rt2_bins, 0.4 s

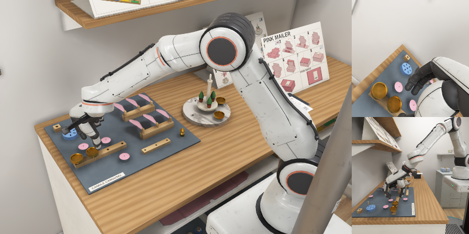R 675 288 104, 3 -18 -98, 100 6 2, 55, tips 21 29 176, 33 104 178, 10 105 178, -14 57 94, -31 56 84. Base. Camera -215 617 898, 63 -49 -60, -59 -80 4

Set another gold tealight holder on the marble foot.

0 129 132 108 128 128 128 152 128 128 128 128 128 128 128 128 128 128 128 128 128 128 128 128 128 128
